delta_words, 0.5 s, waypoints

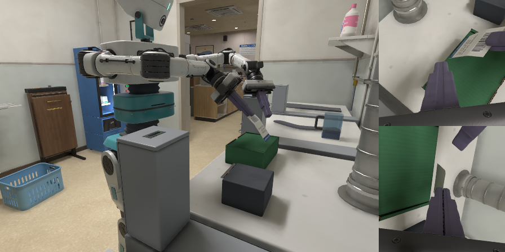R 234 169 798, 61 66 -43, 55 -75 -38, 0. L 322 180 849, 12 72 -69, -98 0 -18, 0. Base. Camera 1206, 0 26 97, 100 1 0

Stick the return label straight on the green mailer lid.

R right 10 down 3 away 22 tipaway 0 open 1 L left 1 tipaway 0 B500500500
